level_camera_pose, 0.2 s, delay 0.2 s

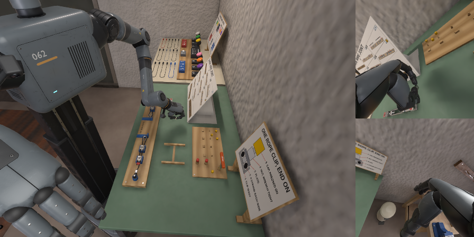R -164 263 106, 0 100 0, 88 0 -47, 96, tips 17 -13 122, 29 106 123, 6 107 125, -18 107 121. L 4 730 789, -2 98 20, -95 4 -31, 0, tips 17 -34 108, 25 -54 109, 6 -44 68, -13 -41 61. Base. Camera 794, 1 68 73, 100 -2 0
R459566277500600500588500453096t500500500i500500500m500500500r500500500 L501682447498598520405504469000t500500500i500500500m500500500r500500500 B500500500

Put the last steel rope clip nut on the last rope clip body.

L482680462500598521401504485000t501497499i500503499
